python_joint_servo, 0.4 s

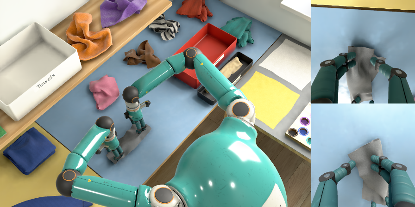R joints 117 48 -88 97 -85 78 87, 502 -52 32, -3 1 -100, -97 23 3, 35, tips 0 -27 145, 12 25 146, -12 26 146. L joints 115 60 -88 108 -87 76 73, 487 119 32, -1 -1 -100, 100 0 -1, 33, tips 0 26 146, 12 -25 147, -12 -24 147. Torso joints 356. Base. Camera -251 590 1614, 40 -41 -82, -75 -65 -4
right.servo_j([2.043, 0.831, -1.528, 1.696, -1.479, 1.355, 1.525])
right.gripper.move(0.035)
right.move_thumb(0.000, -0.027, 0.145)
right.move_index(0.012, 0.025, 0.146)
right.move_middle(-0.012, 0.026, 0.146)
left.servo_j([2.010, 1.040, -1.541, 1.882, -1.516, 1.325, 1.277])
left.gripper.move(0.033)
left.move_thumb(0.000, 0.026, 0.146)
left.move_index(0.012, -0.025, 0.147)
left.move_middle(-0.012, -0.024, 0.147)
torso.move(0.356)
base.move(0.000, 0.000, 0.000)

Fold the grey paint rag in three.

right.servo_j([2.032, 0.827, -1.532, 1.695, -1.490, 1.345, 1.527])
left.servo_j([2.001, 1.034, -1.544, 1.878, -1.526, 1.317, 1.279])
left.gripper.move(0.034)
left.move_middle(-0.012, -0.025, 0.147)
